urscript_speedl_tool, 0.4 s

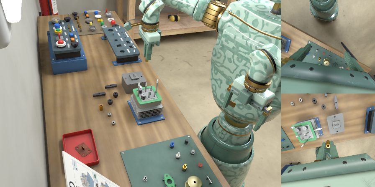R 62 536 875, 1 100 1, -34 -1 94, 13. L 359 542 554, 0 100 0, 60 1 -80, 110. Base. Camera 740, 4 65 76, 100 -6 0

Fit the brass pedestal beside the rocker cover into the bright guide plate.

speedl(in_tool([0.062, -0.222, -0.007, -0.02, 0.02, 0.00]), a=5) # right
rq_move(254) # right
speedl(in_tool([0.000, 0.000, 0.000, 0.00, 0.00, 0.00]), a=5) # left
rq_move(0) # left
set_base([0.000, 0.000, 0.000])
